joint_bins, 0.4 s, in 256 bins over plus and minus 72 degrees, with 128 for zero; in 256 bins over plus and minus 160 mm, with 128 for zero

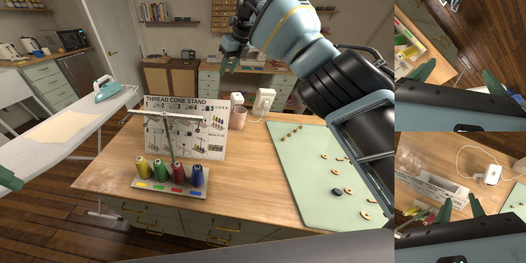R joints 119 12 -65 36 -106 96 2, 691 -182 390, 31 13 -94, 37 -93 -1, 40. L joints 133 89 -86 132 -68 111 -107, 280 396 311, 0 -1 -100, -43 90 0, 110. Torso joints 477. Base. Camera 147 -7 564, 74 -7 -67, -10 -100 0

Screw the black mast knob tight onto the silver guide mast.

128 128 128 128 128 128 128 93 128 128 128 128 128 128 128 255 128 158 166 114
